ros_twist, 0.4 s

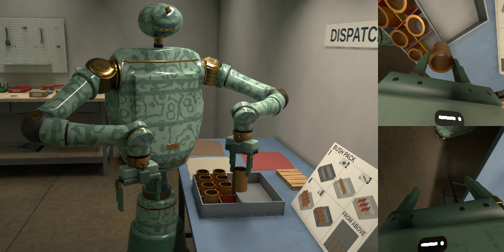R 352 -239 156, 0 0 -100, 0 100 0, 110. L 360 159 180, 0 0 -100, 95 30 0, 56. Base. Camera 1225 -625 634, -82 53 -24, 54 84 1

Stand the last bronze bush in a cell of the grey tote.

right_twist: {linear: {x: 0.000, y: 0.000, z: 0.000}, angular: {x: 0.00, y: 0.00, z: 0.00}}
right_gripper: {position: 0.110}
left_twist: {linear: {x: -0.074, y: -0.026, z: -0.045}, angular: {x: 0.00, y: 0.00, z: 0.00}}
left_gripper: {position: 0.046}
cmd_vel: {linear: {x: 0.000, y: 0.000}, angular: {z: 0.000}}
